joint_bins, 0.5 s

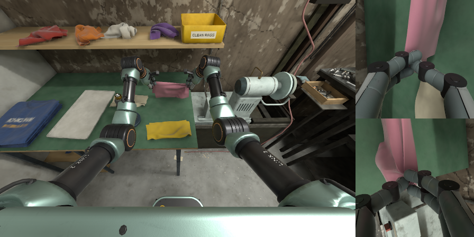R joints 57 -10 55 9 -77 8, 777 -70 929, 51 32 -80, 85 -9 51, 0, tips 0 -17 143, 12 -6 144, -12 -4 143. L joints 52 -5 66 7 -83 4, 767 155 934, 56 -19 -81, -83 -6 -56, 0, tips 0 2 144, 12 2 146, -12 -8 144. Torso joints 631. Base. Head 0 52. Camera 131 0 1385, 62 0 -79, 0 -100 0

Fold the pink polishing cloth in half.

144 132 88 137 157 122 0 128 128 128 128 128 128 128 128 128 141 130 97 132 149 125 0 128 128 128 128 128 128 128 128 128 128 128 128 128 128 128
